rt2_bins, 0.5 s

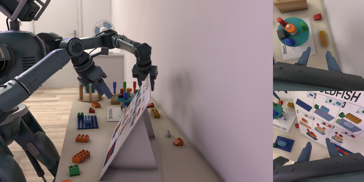R 484 -130 224, 36 46 -81, 79 -61 0, 44. L 558 238 169, 1 47 -88, 100 -3 -1, 47. Base. Camera 831 -1032 473, -24 94 -24, 97 25 2

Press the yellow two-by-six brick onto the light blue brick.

0 128 128 128 128 128 128 152 154 177 82 112 127 197 145 128 128 128
